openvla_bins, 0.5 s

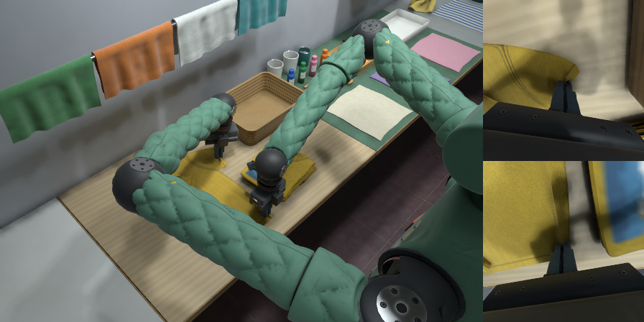R 75 156 1268, -2 71 71, 67 -51 53, 4. L -80 -23 1441, -10 71 69, 95 -14 28, 4. Base. Camera 1027, 2 -70 -71

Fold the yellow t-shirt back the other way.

124 124 119 137 133 124 0 117 119 104 133 125 107 0 128 128 128
